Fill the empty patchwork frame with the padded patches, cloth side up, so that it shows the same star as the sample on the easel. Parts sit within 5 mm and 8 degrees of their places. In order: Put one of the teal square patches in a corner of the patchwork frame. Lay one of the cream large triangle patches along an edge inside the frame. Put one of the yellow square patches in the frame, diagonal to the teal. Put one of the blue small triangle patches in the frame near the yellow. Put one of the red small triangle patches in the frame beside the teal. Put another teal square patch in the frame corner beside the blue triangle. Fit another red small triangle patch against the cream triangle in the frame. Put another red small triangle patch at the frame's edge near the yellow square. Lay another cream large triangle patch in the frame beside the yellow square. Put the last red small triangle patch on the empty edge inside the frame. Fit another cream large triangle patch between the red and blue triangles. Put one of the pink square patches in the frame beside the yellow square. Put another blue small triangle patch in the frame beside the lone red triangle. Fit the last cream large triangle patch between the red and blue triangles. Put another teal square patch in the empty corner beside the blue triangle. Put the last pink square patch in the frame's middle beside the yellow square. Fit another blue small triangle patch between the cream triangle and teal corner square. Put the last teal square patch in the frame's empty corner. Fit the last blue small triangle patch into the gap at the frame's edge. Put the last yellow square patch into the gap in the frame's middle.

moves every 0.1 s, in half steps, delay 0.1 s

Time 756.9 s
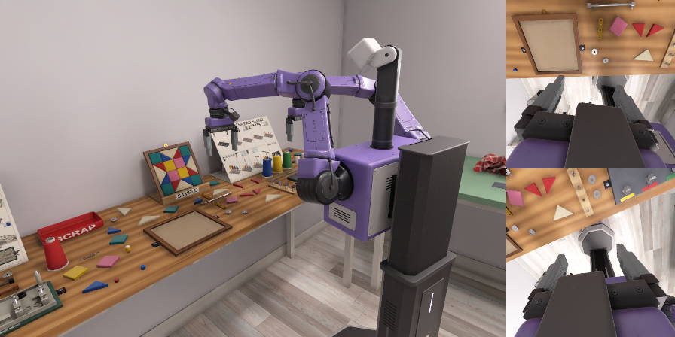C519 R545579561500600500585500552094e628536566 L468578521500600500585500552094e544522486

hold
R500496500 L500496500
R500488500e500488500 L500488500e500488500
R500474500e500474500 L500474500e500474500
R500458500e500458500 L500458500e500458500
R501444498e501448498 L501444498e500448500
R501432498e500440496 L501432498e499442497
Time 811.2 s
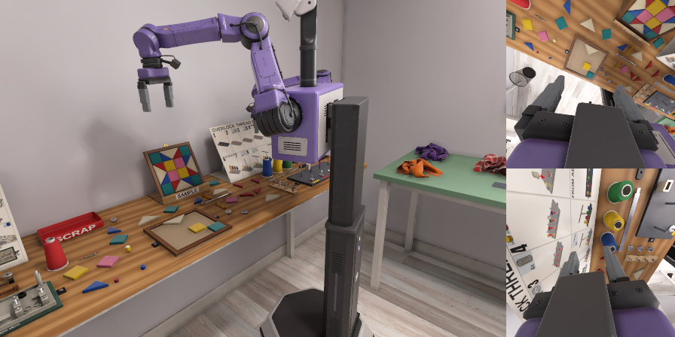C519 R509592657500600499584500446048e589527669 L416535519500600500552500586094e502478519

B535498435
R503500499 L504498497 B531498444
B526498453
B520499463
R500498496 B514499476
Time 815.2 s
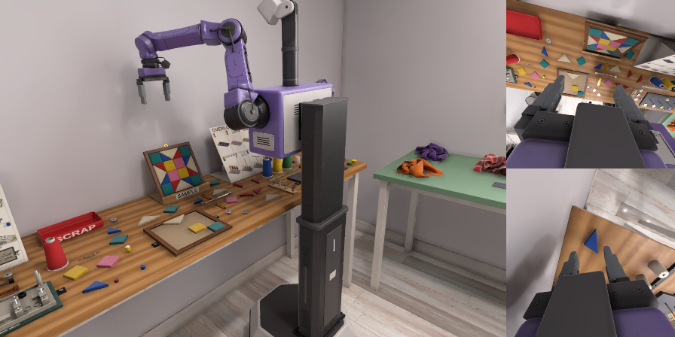C519 R556629745500600500597500476048e590540677 L401535566500600500571500570094e483478549

hold
R499532497500506500500
R497560496500510500500
R497576496500510500500
R496570498
R498552499
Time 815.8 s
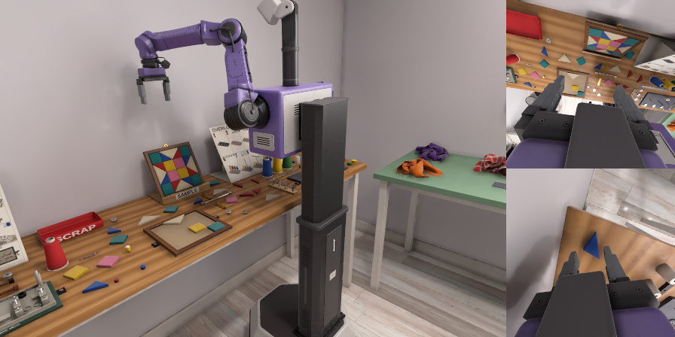C519 R555637745500600500596500472048e588544677 L401535566500600500571500570094e483478549

R500534500
hold
hold
hold
R500500500500500500480
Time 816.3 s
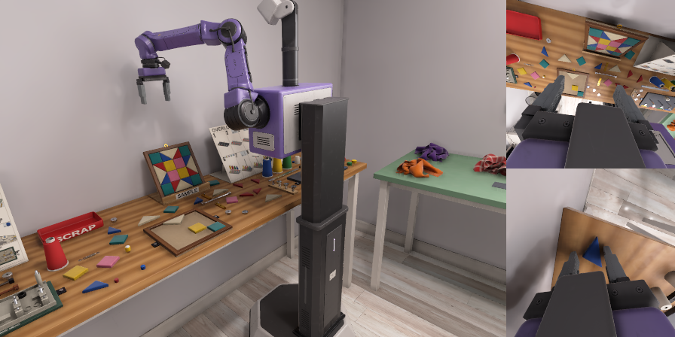C519 R555643745500600500596500472048e585548678 L401535566500600500571500570094e483478549

hold
hold
hold
R501500498500500500493
R501500498500500500504
hold
R500500500
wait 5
R500486500
R501470498
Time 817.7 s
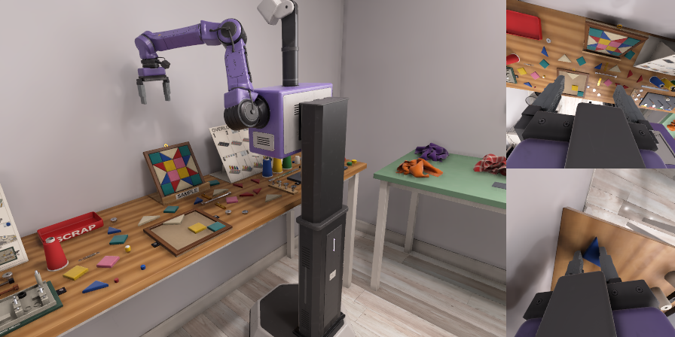C519 R555643745500600500596500472033e586548678 L401535566500600500571500570094e483478549

R499444493
R498422487
R496396478
R495382466
R491390439499496502500
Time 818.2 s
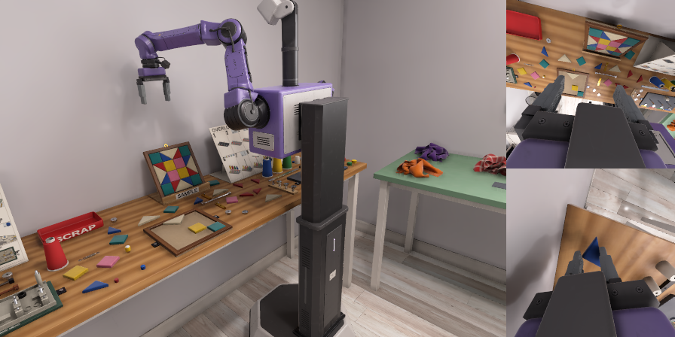C519 R555632744500600500596500472033e591541677 L401535566500600500571500570094e483478549

R489414409497492501500
R483446381498488499500
R480470365498486499500
R475486356498484499500
R476492352498482499500
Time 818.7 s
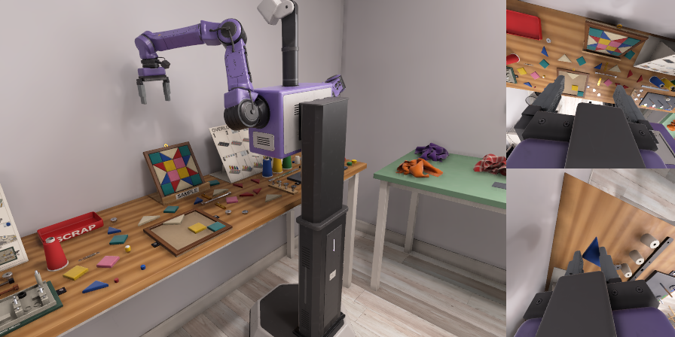C519 R553616727500600500597500477033e609535670 L401535566500600500571500570094e483478549

R476494352500482500500
R477494353500484500500
R480498365499488502500
R481502384497490501500
R487504421
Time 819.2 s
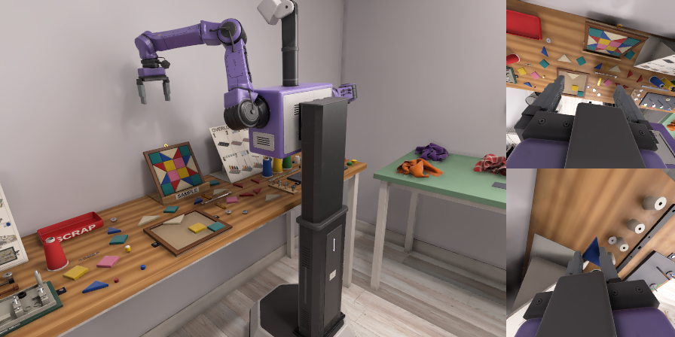C519 R548615699500600501599500487033e622546661 L401535566500600500571500570094e483478549

hold
hold
hold
hold
hold
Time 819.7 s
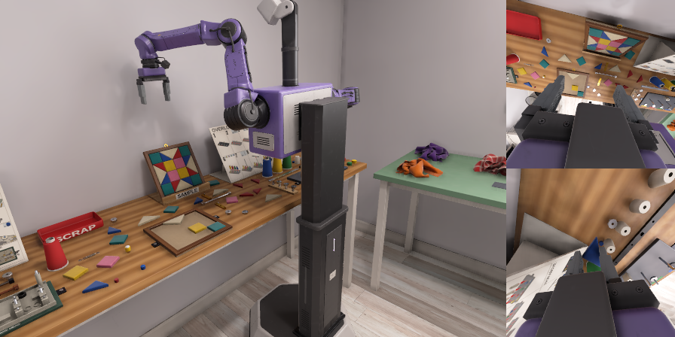C519 R547616689499600500599500490033e625550659 L401535566500600500571500570094e483478549

hold
B499500497
B497500493
B495500487
B492500481
B490500475
